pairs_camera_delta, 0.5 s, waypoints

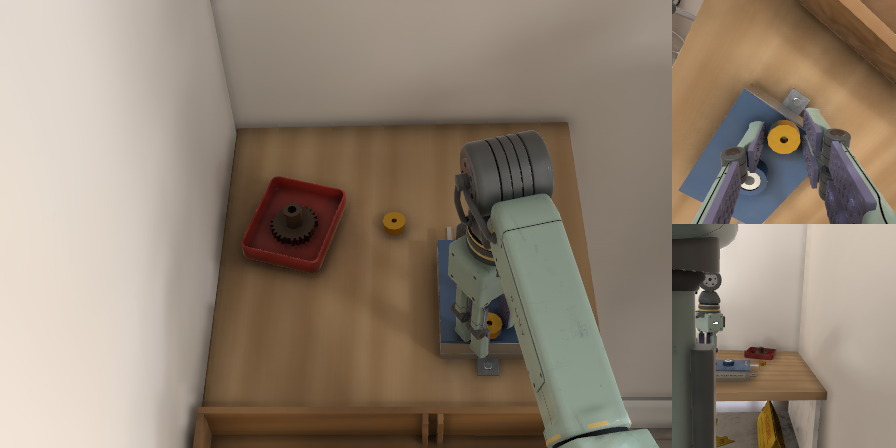R 167 107 1100, 6 62 78, -83 46 -30, 35. Camera 992, -6 -62 -78

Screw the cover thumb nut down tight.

position x=+0 y=-1 z=+0 rotation rx=-2.7 ry=-27.3 rz=-34.3
